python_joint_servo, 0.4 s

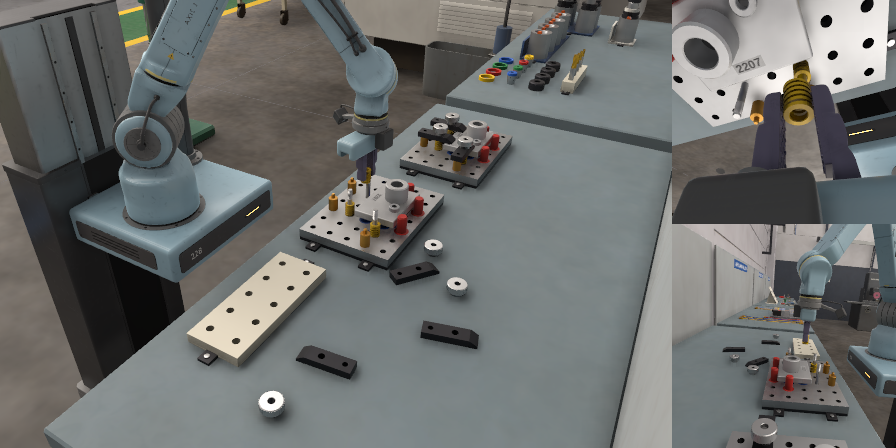R joints -34 24 -6 120 -7 42 24, 430 206 139, 1 0 -100, -16 -99 0, 19. Torso joints 503. Base. Camera 871 -672 667, -42 72 -56, 86 51 0
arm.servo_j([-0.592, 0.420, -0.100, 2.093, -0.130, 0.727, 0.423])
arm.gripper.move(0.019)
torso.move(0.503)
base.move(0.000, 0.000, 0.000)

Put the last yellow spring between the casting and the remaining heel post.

arm.servo_j([-0.763, 0.444, -0.082, 2.033, -0.139, 0.767, 0.599])
arm.gripper.move(0.000)
